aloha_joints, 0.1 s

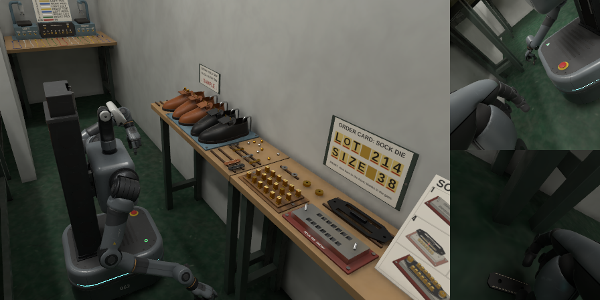R joints -28 12 -2 88 -16 -30 46, 336 -417 29, 0 0 -100, 85 -53 0, 19, tips 17 22 108, 26 71 109, 6 44 75, -13 40 67. L joints -44 55 62 129 120 -104 -67, 250 440 476, 2 0 -100, -21 98 0, 45, tips 17 -4 124, 27 -88 125, 6 -44 75, -13 -40 66. Torso joints 108. Base. Camera -140 -1425 1485, 42 77 -48, 88 -47 3
[-0.761, 0.956, 1.076, 2.254, 2.097, -1.812, -1.166, 0.47, 0.017, -0.004, 0.124, 0.027, -0.088, 0.125, 0.006, -0.044, 0.075, -0.013, -0.040, 0.066, -0.489, 0.215, -0.031, 1.529, -0.282, -0.516, 0.809, 0.19, 0.017, 0.022, 0.108, 0.026, 0.071, 0.109, 0.006, 0.044, 0.075, -0.013, 0.040, 0.067, 0.108, 0.000, 0.000, 0.000]

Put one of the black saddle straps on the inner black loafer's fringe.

[-0.761, 0.956, 1.075, 2.254, 2.095, -1.811, -1.167, 0.47, 0.017, -0.004, 0.124, 0.027, -0.088, 0.125, 0.006, -0.044, 0.074, -0.013, -0.040, 0.067, -0.472, 0.218, -0.040, 1.481, -0.312, -0.488, 0.850, 0.20, 0.017, 0.022, 0.107, 0.026, 0.071, 0.109, 0.006, 0.044, 0.075, -0.013, 0.040, 0.067, 0.109, 0.000, 0.000, 0.000]
